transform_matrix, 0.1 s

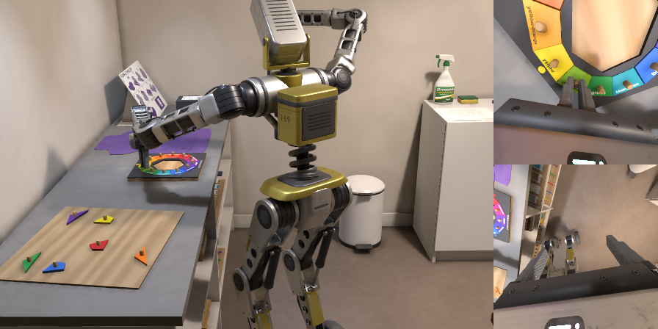R 394 -249 355, 0 0 -100, 0 -100 0, 110. L 539 315 37, 0 0 -100, -98 -21 0, 11. Base. Camera -1405 1116 794, 78 -51 -35, -56 -83 -3
right matrix: 1.000 0.000 0.000 0.394 0.000 -1.000 0.000 -0.249 0.000 0.000 -1.000 0.355; gripper: 0.110
left matrix: 0.208 -0.978 -0.001 0.539 -0.978 -0.208 -0.004 0.315 0.004 0.002 -1.000 0.037; gripper: 0.011
base: 0.000 0.000 0.000

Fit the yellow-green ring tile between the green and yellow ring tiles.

left matrix: 0.208 -0.978 -0.002 0.539 -0.978 -0.208 -0.004 0.315 0.003 0.003 -1.000 0.037; gripper: 0.028
